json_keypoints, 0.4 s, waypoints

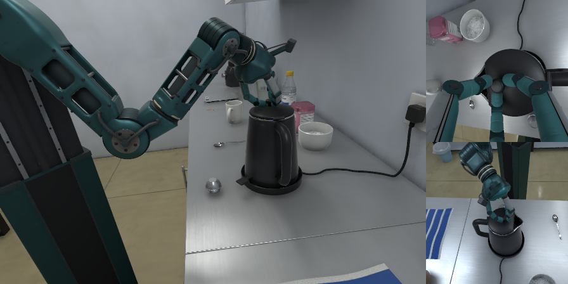R 322 463 243, 9 49 -87, 11 -87 -48, 19, tips 0 -17 153, 17 10 154, -15 9 153. Camera 632 -101 436, -62 65 -43, 76 65 -10
{"arm": {"points": [311.3, 404.3, 347.1, 319.9, 480.2, 252.5, 324.2, 446.2, 233.7], "thumb": [0.0, -17.2, 152.8], "index": [16.5, 9.5, 154.1], "middle": [-14.9, 8.6, 153.1]}}

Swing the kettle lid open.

{"arm": {"points": [311.8, 404.4, 345.4, 320.7, 473.3, 246.9, 323.4, 454.3, 236.3], "thumb": [0.0, -2.6, 145.1], "index": [-5.7, -3.6, 140.4], "middle": [4.4, -2.6, 140.4]}}
